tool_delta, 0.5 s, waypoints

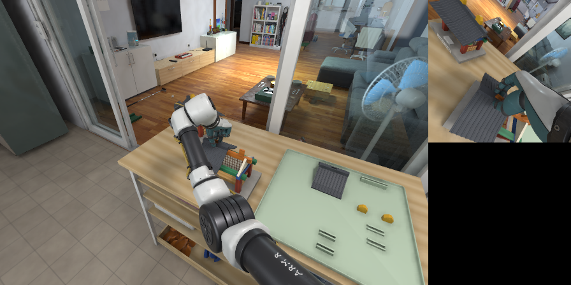R 9 455 608, 2 100 1, 50 -2 86, 12, tips 15 34 124, 24 60 126, 7 61 126, -10 43 56, -22 42 51. Base. Camera 630, 0 60 80, 100 -1 0

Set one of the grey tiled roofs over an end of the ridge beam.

R493504474500500500514t500493499i500506500m500507500r500498506l501497504 B500500500
